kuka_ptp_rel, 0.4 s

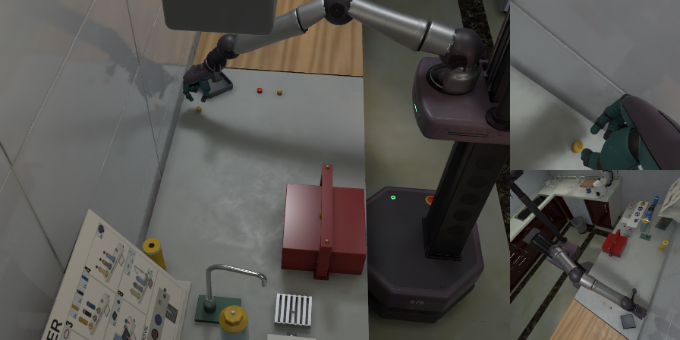R joints 13 80 22 39 -26 27 3, 825 -55 57, 0 0 -100, 100 0 0, 12, tips 15 27 124, 15 66 125, 6 44 75, -10 40 66, -22 39 60. Torso joints 746. Base. Camera 478 1331 1363, 7 -64 -76, -99 -11 0

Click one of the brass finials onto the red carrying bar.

PTP_REL {A1 -0.27, A2 2.37, A3 -0.22, A4 -1.28, A5 -0.04, A6 -1.17, A7 -0.23}
